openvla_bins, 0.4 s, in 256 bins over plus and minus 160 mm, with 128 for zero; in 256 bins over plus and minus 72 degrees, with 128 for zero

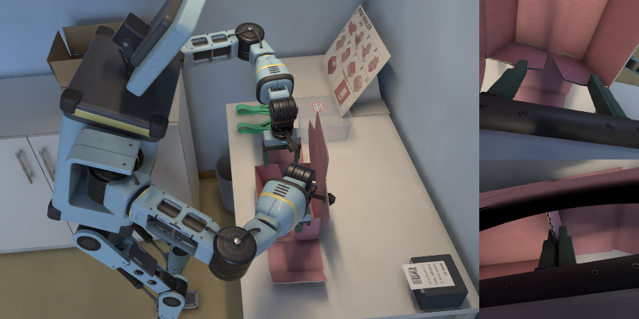R 173 200 1383, 7 72 69, 9 69 -72, 3. L 134 9 1518, 4 74 67, -100 8 -4, 88. Base. Camera 1172, -5 -73 -69

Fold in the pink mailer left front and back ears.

128 128 128 128 128 128 59 128 128 128 128 128 128 204 128 128 128
